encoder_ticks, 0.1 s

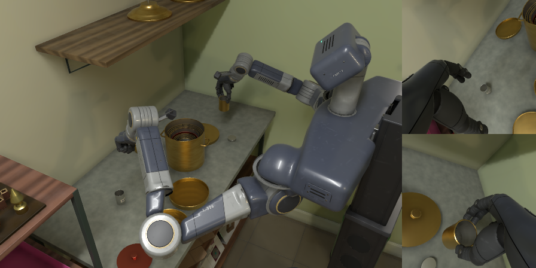R joints 47 76 -65 81 42 -87 47, 616 -327 211, 0 -1 -100, 91 -42 1, 43, tips 15 18 124, 24 76 125, 6 76 125, -10 43 56, -22 42 51. L joints 58 86 -61 94 75 -84 18, 539 264 289, 0 0 -100, -97 25 0, 87, tips 15 4 125, 24 -98 126, 6 -98 125, -10 -40 66, -21 -39 60. Torso joints 524. Base. Camera -144 781 970, 51 -63 -58, -78 -62 -1
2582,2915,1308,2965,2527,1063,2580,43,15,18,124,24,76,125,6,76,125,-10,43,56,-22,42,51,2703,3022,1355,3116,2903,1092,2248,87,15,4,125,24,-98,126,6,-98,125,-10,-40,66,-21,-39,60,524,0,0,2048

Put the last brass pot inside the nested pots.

2522,2947,1315,2970,2552,1037,2590,28,17,44,118,23,64,123,6,63,121,-10,42,56,-21,41,51,2704,3021,1354,3117,2903,1093,2248,88,15,5,125,24,-98,126,6,-98,125,-10,-40,66,-21,-39,60,524,0,0,2048
